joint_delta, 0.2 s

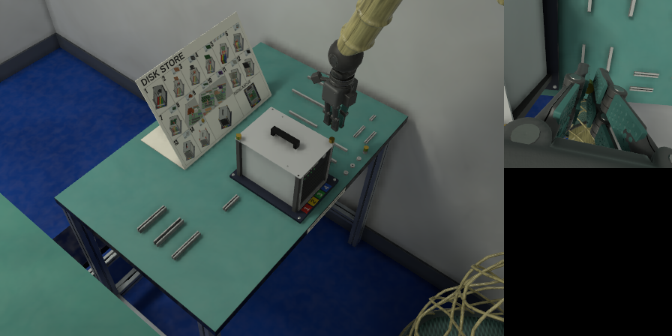R joints 140 6 -22 123 29 -21 -3, 572 -426 150, 0 0 -100, -71 -71 0, 9. Torso joints 694. Base. Camera 699 627 1187, 6 -63 -77, -99 -10 0

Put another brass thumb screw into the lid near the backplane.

R503467485455515436549491 B500500500
